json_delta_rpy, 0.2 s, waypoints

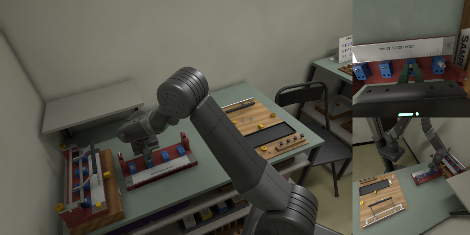R 637 -64 77, 0 0 -100, 59 81 0, 13. Base. Camera 107 386 851, 47 -62 -63, -84 -54 -10

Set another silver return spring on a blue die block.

{"arm": {"position": {"x": -0.6, "y": 2.6, "z": 0.2}, "rotation": {"roll": -0.1, "pitch": 0.0, "yaw": 0.0}, "grip": 0.00}, "base": {"forward": 0.0, "left": 0.1, "turn_left": 0.0}}
